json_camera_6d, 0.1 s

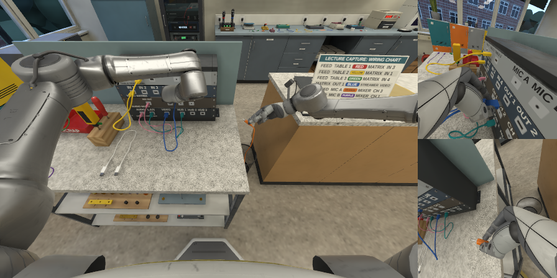R 184 -79 624, -85 51 12, 1 -21 98, 2, tips 16 35 135, 18 58 135, 7 48 67, -11 47 60. L -153 -197 651, 1 -6 100, 100 1 -1, 8, tips 15 -31 134, 17 -62 137, 7 -48 67, -11 -47 60. Base. Head 0 48. Camera 1410, 0 -67 -75
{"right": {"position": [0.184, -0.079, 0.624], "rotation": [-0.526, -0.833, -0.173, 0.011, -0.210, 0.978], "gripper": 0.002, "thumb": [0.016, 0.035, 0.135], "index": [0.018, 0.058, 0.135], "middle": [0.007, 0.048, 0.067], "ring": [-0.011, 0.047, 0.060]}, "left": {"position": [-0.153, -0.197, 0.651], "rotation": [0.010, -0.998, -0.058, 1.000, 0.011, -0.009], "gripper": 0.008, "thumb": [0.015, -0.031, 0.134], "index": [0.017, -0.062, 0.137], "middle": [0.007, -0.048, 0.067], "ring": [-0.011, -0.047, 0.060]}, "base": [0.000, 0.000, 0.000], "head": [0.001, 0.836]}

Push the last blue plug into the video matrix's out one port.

{"right": {"position": [0.184, -0.079, 0.624], "rotation": [-0.527, -0.832, -0.172, 0.011, -0.210, 0.978], "gripper": 0.000, "thumb": [0.020, 0.051, 0.130], "index": [0.020, 0.042, 0.130], "middle": [0.007, 0.048, 0.067], "ring": [-0.011, 0.047, 0.060]}, "left": {"position": [-0.153, -0.197, 0.651], "rotation": [0.010, -0.998, -0.057, 1.000, 0.011, -0.009], "gripper": 0.000, "thumb": [0.018, -0.048, 0.129], "index": [0.020, -0.044, 0.130], "middle": [0.007, -0.048, 0.067], "ring": [-0.011, -0.047, 0.060]}, "base": [0.000, 0.000, 0.000], "head": [0.001, 0.833]}
